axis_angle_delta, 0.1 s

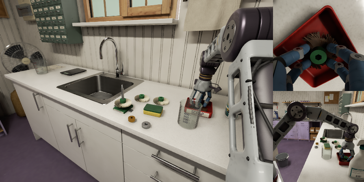R 870 -333 34, 1 1 -100, -24 97 0, 33, tips 18 -24 147, 18 24 147, -18 25 147, -18 -25 147. Base. Head -14 24. Camera 331 167 407, 88 -23 -41, -25 -97 0

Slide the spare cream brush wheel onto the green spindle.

position: 0.1 0.1 1.7; rotation: 0.00 0.00 1.00 2.8; gripper: 3.2; thumb: 0.0 0.0 0.0; index: 0.0 0.0 0.0; middle: 0.0 -0.1 0.0; ring: 0.0 0.1 0.0
base: 0.0 0.0 0.0
head: 0.2 0.0
